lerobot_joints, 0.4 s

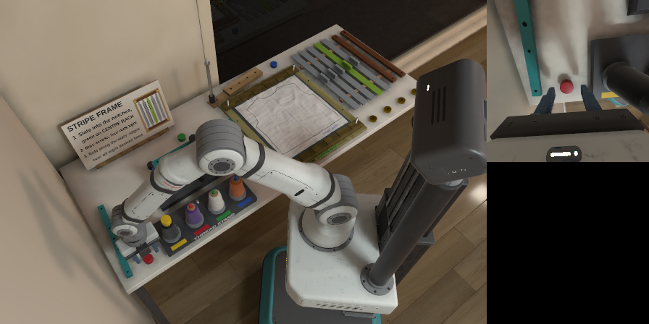R joints -12 39 101 0 40 62, 594 118 840, -1 0 -100, -76 -65 1, 50. Torso joints 469. Base. Camera 213 562 1998, 9 -57 -82, -99 -10 -4
{"j1.pos": -12.4, "j2.pos": 39.3, "j3.pos": 100.9, "j4.pos": 0.3, "j5.pos": 40.3, "j6.pos": 61.5, "grip.pos": 46, "t1.pos": 468.6, "forward.pos": 0.0, "left.pos": 0.0, "turn_left.pos": 0.0}

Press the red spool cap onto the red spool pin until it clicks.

{"j1.pos": -12.5, "j2.pos": 39.4, "j3.pos": 101.1, "j4.pos": 0.3, "j5.pos": 39.9, "j6.pos": 61.6, "grip.pos": 46, "t1.pos": 468.6, "forward.pos": 0.0, "left.pos": 0.0, "turn_left.pos": 0.0}
